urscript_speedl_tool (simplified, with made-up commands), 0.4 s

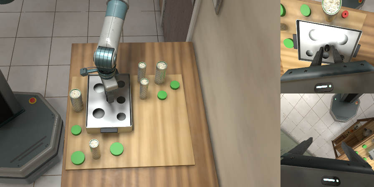R -618 931 357, 0 100 0, 73 0 68, 128. L -85 1160 715, 1 100 0, -35 0 94, 36. Base. Camera 1252, 3 85 53, 100 -4 0

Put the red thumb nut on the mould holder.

right: speedl(in_tool([0.000, 0.000, 0.000, 0.00, 0.00, 0.00]), a=5)
right: rq_move(0)
left: speedl(in_tool([0.022, 0.018, -0.118, -0.01, 0.00, -0.40]), a=5)
left: rq_move(184)
set_base([0.000, 0.000, 0.000])
